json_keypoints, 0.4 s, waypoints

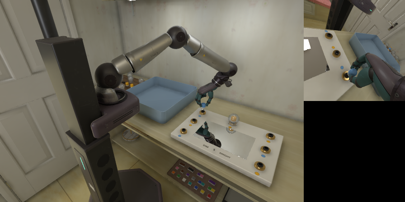R 503 -257 95, -1 0 -100, -57 82 1, 18, tips 15 30 124, 24 63 126, 6 64 125, -10 42 56, -22 42 51. Base. Camera -309 -584 606, 64 59 -49, 65 -76 -5
{"arm": {"points": [503.7, -257.3, 215.2, 513.6, -272.6, 95.1, 492.0, -241.5, 95.4], "thumb": [14.8, 30.5, 123.9], "index": [23.5, 62.9, 125.6], "middle": [6.3, 63.6, 124.8], "ring": [-10.1, 42.4, 56.0], "little": [-21.9, 41.7, 51.2]}, "base": [0.0, 0.0, 0.000]}

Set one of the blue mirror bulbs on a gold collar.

{"arm": {"points": [502.5, -257.4, 213.7, 509.1, -266.8, 93.7, 496.1, -248.2, 93.7], "thumb": [17.5, 51.6, 116.4], "index": [21.7, 51.9, 122.3], "middle": [5.9, 54.9, 121.5], "ring": [-10.6, 41.9, 56.5], "little": [-21.3, 41.2, 51.5]}, "base": [0.0, 0.2, 0.000]}
